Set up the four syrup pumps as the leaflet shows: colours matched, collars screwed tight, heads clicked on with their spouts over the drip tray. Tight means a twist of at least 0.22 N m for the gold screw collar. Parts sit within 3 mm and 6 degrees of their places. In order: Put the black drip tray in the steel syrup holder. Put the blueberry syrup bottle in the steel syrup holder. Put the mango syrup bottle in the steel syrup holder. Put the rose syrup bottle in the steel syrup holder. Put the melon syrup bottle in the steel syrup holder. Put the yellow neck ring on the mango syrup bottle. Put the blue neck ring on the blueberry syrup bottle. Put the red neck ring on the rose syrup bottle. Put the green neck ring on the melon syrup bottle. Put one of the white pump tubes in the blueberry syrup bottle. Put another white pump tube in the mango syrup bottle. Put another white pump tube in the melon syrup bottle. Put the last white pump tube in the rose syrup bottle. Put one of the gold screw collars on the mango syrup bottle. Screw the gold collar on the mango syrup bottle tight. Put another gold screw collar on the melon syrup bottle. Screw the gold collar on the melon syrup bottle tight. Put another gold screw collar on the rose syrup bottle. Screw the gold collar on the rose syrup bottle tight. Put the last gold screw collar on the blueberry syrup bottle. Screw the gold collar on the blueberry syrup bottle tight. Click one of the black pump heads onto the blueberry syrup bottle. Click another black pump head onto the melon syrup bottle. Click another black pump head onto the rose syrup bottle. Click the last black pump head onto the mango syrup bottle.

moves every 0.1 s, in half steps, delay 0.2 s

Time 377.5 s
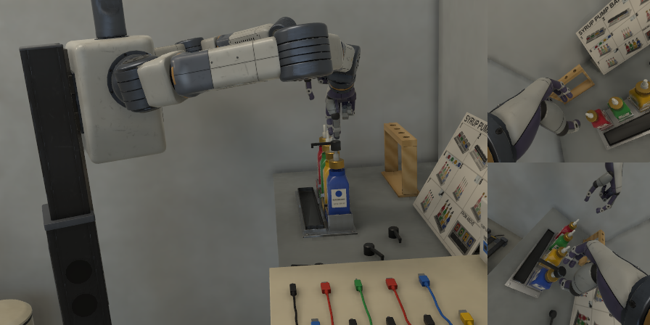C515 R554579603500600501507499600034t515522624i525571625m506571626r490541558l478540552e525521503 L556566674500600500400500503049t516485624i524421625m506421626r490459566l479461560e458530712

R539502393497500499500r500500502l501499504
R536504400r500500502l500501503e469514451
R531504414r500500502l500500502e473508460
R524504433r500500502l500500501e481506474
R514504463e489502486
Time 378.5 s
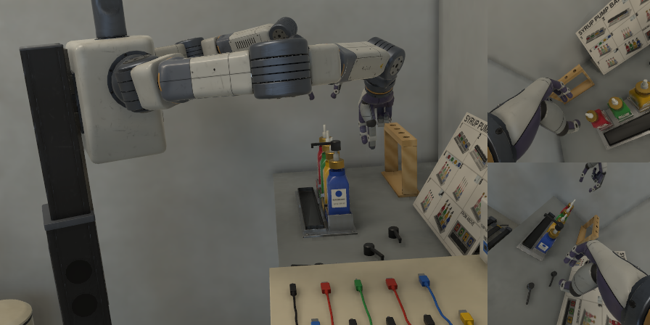C515 R568579568500600499507501600036t514521624i524572625m506572625r490541565l478539560e514525484 L556566674500600500400500503049t516485624i524421625m506421626r490459566l479461560e458530712

B493482479
B487469464
B483458450
B482449441
B483443436
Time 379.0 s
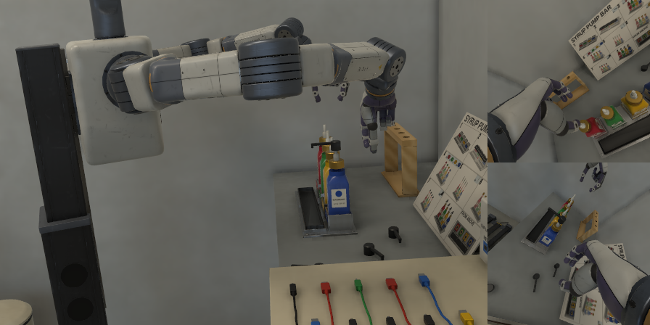C515 R566579552500600498513502599036t514521624i524572625m506572625r490540566l478539560e508524470 L561567660500600499400500509049t516485624i524421625m506421626r490459566l479461560e465530701

B485441436
B488443437
B492449443
B496460455
B498471468
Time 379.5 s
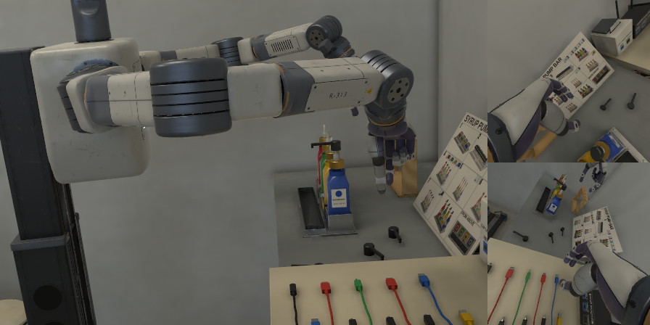C515 R555579484500600499536501593036t514521624i524572625m506572625r490540566l478539560e479525419 L575566589500600500405500532049t516485624i524421625m506421626r490459566l479461560e491530653

B500485482
hold
hold
hold
hold
